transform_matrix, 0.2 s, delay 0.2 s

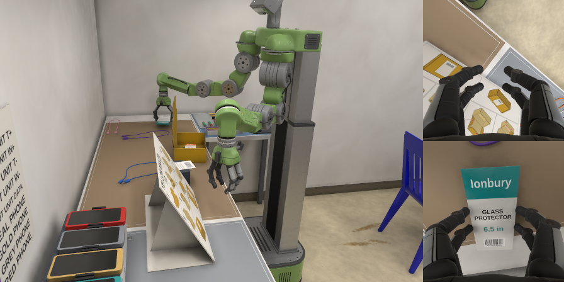R 510 -553 844, 0 0 -100, 98 -22 0, 80, tips 19 -49 147, 18 47 146, -18 48 146, -18 -48 146. L 375 551 934, 0 0 -100, -59 81 0, 36, tips 18 26 146, 18 -26 147, -18 -26 146, -18 26 147. Base. Camera 626 1492 1464, -19 -91 -35, -98 20 3
right matrix: 0.216 0.976 -0.002 0.510 0.976 -0.216 -0.004 -0.553 -0.004 -0.001 -1.000 0.844; gripper: 0.080; thumb: 0.019 -0.049 0.147; index: 0.018 0.047 0.146; middle: -0.018 0.048 0.146; ring: -0.018 -0.048 0.146
left matrix: -0.811 -0.586 0.001 0.375 -0.586 0.811 0.001 0.551 -0.001 0.001 -1.000 0.934; gripper: 0.036; thumb: 0.018 0.026 0.146; index: 0.018 -0.026 0.147; middle: -0.018 -0.026 0.146; ring: -0.018 0.026 0.147
base: 0.000 0.000 0.000

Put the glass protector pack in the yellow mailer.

right matrix: 0.197 0.980 -0.001 0.525 0.980 -0.197 0.001 -0.497 0.001 -0.001 -1.000 0.885; gripper: 0.065; thumb: 0.019 -0.043 0.147; index: 0.018 0.036 0.146; middle: -0.018 0.037 0.146; ring: -0.018 -0.037 0.146
left matrix: -0.811 -0.586 0.000 0.375 -0.586 0.811 0.001 0.551 0.000 0.001 -1.000 0.934; thumb: 0.018 0.025 0.146; index: 0.018 -0.027 0.147; middle: -0.018 -0.027 0.146; ring: -0.018 0.026 0.146
